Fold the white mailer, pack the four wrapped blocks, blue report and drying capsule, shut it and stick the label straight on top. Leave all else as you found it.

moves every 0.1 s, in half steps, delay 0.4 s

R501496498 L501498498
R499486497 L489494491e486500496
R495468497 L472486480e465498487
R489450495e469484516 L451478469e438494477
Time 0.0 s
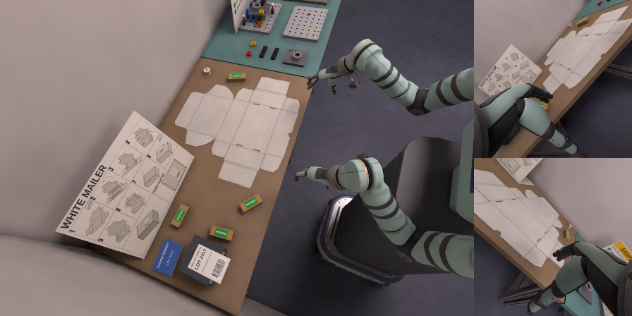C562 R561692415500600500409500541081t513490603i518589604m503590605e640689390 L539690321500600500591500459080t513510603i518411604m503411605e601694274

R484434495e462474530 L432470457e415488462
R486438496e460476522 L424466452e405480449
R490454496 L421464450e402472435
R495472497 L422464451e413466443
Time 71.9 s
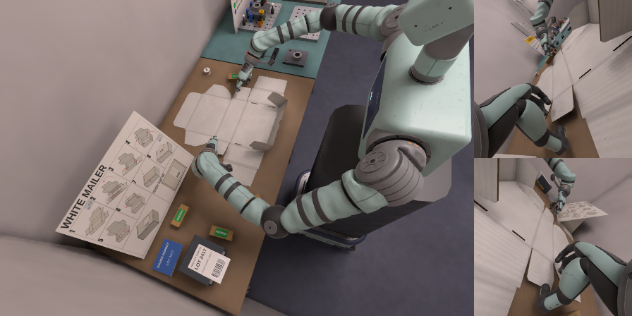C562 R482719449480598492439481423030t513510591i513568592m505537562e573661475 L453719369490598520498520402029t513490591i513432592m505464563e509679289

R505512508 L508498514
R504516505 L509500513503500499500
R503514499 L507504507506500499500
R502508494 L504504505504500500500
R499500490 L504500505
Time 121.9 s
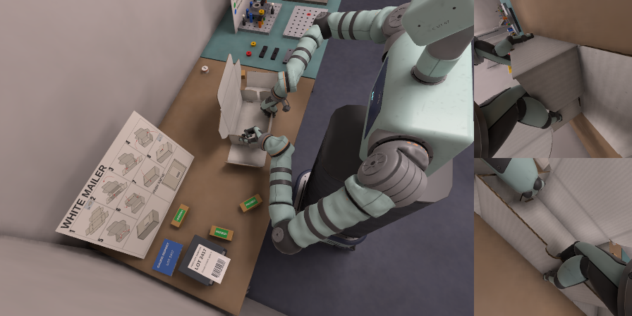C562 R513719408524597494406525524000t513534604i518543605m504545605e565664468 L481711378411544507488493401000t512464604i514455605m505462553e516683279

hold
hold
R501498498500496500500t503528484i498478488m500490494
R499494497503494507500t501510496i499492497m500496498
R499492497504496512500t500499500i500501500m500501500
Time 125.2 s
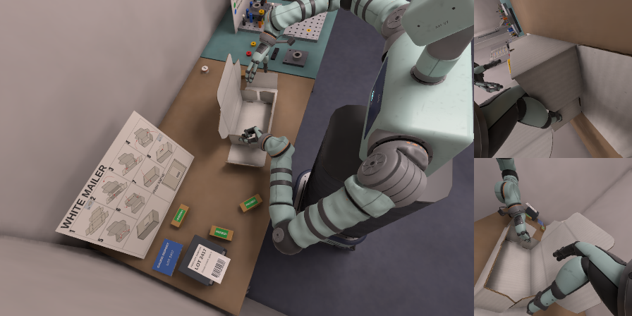C562 R499684434485595473441469425081t513490603i518589604m504590605e587651484 L481711378410543508488494401000t512464604i514455605m505462553e516683279

R496528521474484514500e484558469
R500532514473494513500e492560469
R504532509475500510500e498554470
R504520505485500505500e498532480
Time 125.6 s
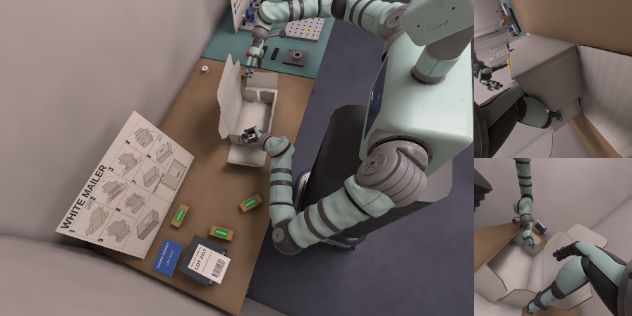C562 R496685441484590460464457417081t513490603i518589604m504590605e581659479 L481711378410543508488494401000t512464604i514455605m505462553e516683279

R502506501
hold
hold
hold
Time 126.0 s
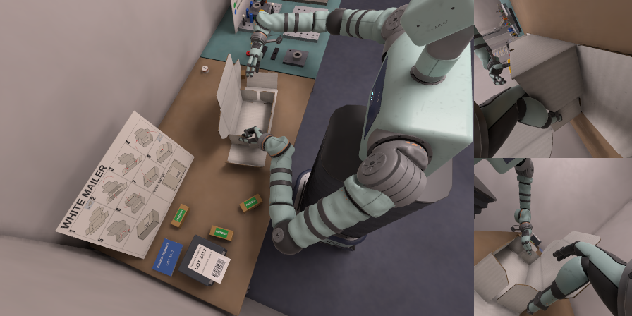C562 R496692443479579442473438426081t513490603i518589604m504590605e580670473 L481711378410543508488494401000t512464604i514455605m505462553e516683279

hold
R499498502
hold
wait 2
Rt500499500i500502500
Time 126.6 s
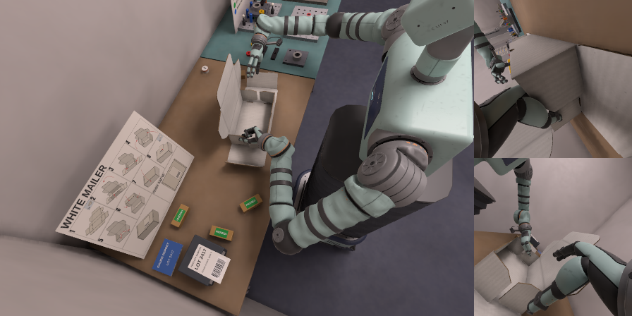C562 R496692443479579442473439426081t513490603i518589604m504590605e580670473 L481711378410543508488494401000t512464604i514455605m505462553e516683279

Rt500494498i500507497m500504498
Rt500487493i500515491m500511493
Rt498483489i500516489m500517489
Rt499485488i500514489m500517488
Rt499491491i500510492m500512491
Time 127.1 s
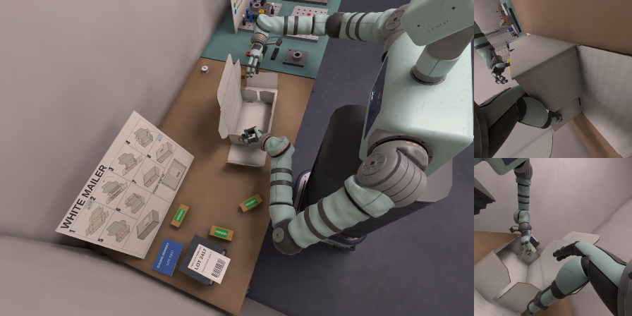C562 R496692443479579442473439426081t513487602i518592603m504591605e580669473 L481711378410543508488494401000t512464604i514455605m505462553e516683279

Rt500495495
Rt501498498
Rt501499499
R504498512t501505505i500492506m500494505
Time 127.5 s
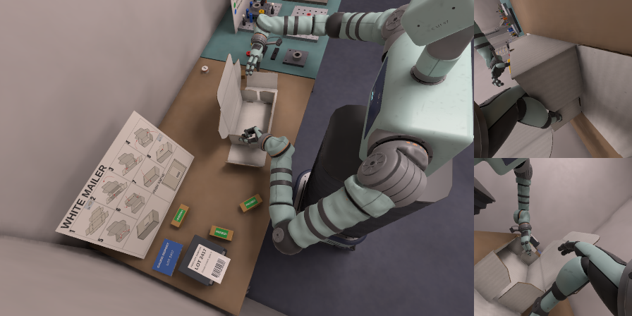C562 R496692443479579442473439426081t512471591i518608592m504608593e580669473 L481711378410543508488494401000t512464604i514455605m505462553e516683279

R510498533499500502500t500510508i500487509m500488509e501506498
R514514542496500502500t500511509m500488509e497518486
R512544536494500501500t500509506i500494504m500494504e490530475
R509566520494500501500t500503503i500501500m499500500e482536465
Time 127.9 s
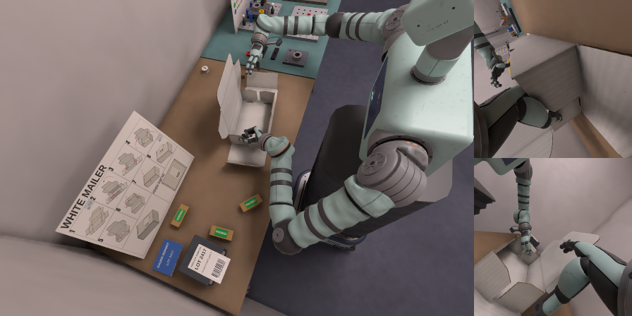C562 R497692445479579442473439426081t513471591i518607593m504608593e580669473 L481711378410543508488494401000t512464604i514455605m505462553e516683279

R502576497493500503500t500501499i500495502m500497500e477540454
R496570476493500503500t500494496i500498501m500498501e478538453
R494554465494500501500t500499499i500498501e482532458
R494532468t500507503i500497501e490524467
